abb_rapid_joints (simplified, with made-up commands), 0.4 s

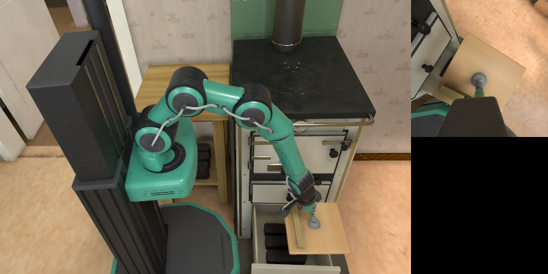R joints 7 40 54 65 50 4 -86, 546 -44 492, 32 2 -95, 46 -88 14, 0. Torso joints 515. Camera 213 -630 1493, -3 74 -68, 100 -3 -8
MoveAbsJ [7.1,40.2,53.8,64.9,50.2,4.3,-85.7], v10, fine, tool0;
g_MoveTo 0.0;
Set_torso [515.3];

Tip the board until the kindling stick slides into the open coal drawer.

MoveAbsJ [7.1,39.4,54.9,64.3,50.5,4.2,-86.0], v20, fine, tool0;
